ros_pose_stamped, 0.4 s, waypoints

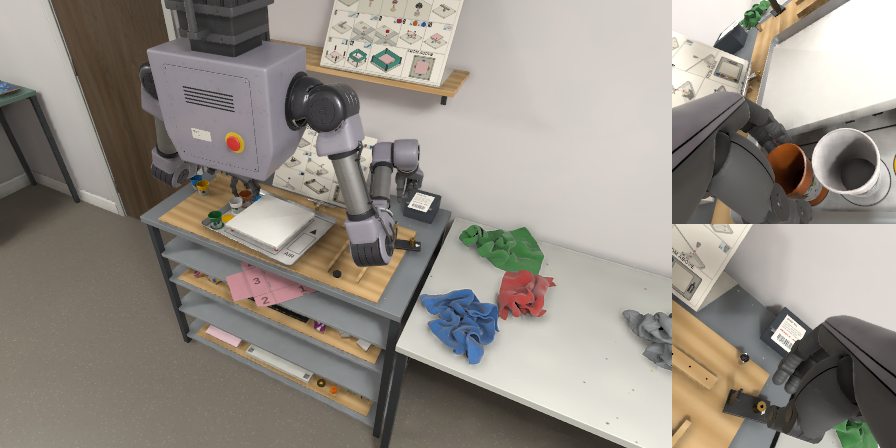R 381 -330 252, -9 0 -100, 100 0 -9, 21, tips 15 29 124, 22 65 125, 5 65 125, -11 40 66, -27 38 59. L 409 310 56, 2 -2 -100, -28 96 -2, 57, tips 15 -11 125, 24 -83 126, 5 -83 126, -11 -40 66, -27 -37 59. Base. Camera -763 -566 1019, 73 30 -61, 39 -92 2
right_pose: {position: {x: 0.3811, y: -0.3298, z: 0.2518}, orientation: {x: -0.706, y: -0.707, z: 0.031, w: 0.033}}
right_gripper: {position: 0.0213}
right_thumb: {thumb_x: 0.0149, thumb_y: 0.0288, thumb_z: 0.1242}
right_index: {index_x: 0.0221, index_y: 0.0650, index_z: 0.1250}
right_middle: {middle_x: 0.0050, middle_y: 0.0651, middle_z: 0.1253}
right_ring: {ring_x: -0.0113, ring_y: 0.0399, ring_z: 0.0660}
right_little: {little_x: -0.0271, little_y: 0.0378, little_z: 0.0591}
left_pose: {position: {x: 0.4086, y: 0.3101, z: 0.0564}, orientation: {x: -0.139, y: 0.990, z: -0.010, w: 0.009}}
left_gripper: {position: 0.0573}
left_thumb: {thumb_x: 0.0153, thumb_y: -0.0108, thumb_z: 0.1245}
left_index: {index_x: 0.0238, index_y: -0.0831, index_z: 0.1257}
left_middle: {middle_x: 0.0050, middle_y: -0.0832, middle_z: 0.1258}
left_ring: {ring_x: -0.0113, ring_y: -0.0403, ring_z: 0.0660}
left_little: {little_x: -0.0270, little_y: -0.0374, little_z: 0.0594}
base: {forward: 0.0000, left: 0.0000, turn_left: 0.000}

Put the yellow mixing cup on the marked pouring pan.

right_pose: {position: {x: 0.3810, y: -0.3298, z: 0.2518}, orientation: {x: -0.706, y: -0.707, z: 0.031, w: 0.033}}
right_gripper: {position: 0.0211}
right_thumb: {thumb_x: 0.0146, thumb_y: 0.0283, thumb_z: 0.1245}
right_index: {index_x: 0.0217, index_y: 0.0657, index_z: 0.1251}
right_middle: {middle_x: 0.0050, middle_y: 0.0656, middle_z: 0.1250}
right_ring: {ring_x: -0.0116, ring_y: 0.0404, ring_z: 0.0658}
right_little: {little_x: -0.0274, little_y: 0.0378, little_z: 0.0587}
left_pose: {position: {x: 0.4079, y: 0.3106, z: 0.0744}, orientation: {x: -0.139, y: 0.990, z: -0.010, w: 0.009}}
left_gripper: {position: 0.0574}
left_thumb: {thumb_x: 0.0153, thumb_y: -0.0102, thumb_z: 0.1245}
left_index: {index_x: 0.0240, index_y: -0.0824, index_z: 0.1257}
left_middle: {middle_x: 0.0050, middle_y: -0.0825, middle_z: 0.1258}
left_ring: {ring_x: -0.0115, ring_y: -0.0396, ring_z: 0.0656}
left_little: {little_x: -0.0270, little_y: -0.0374, little_z: 0.0595}
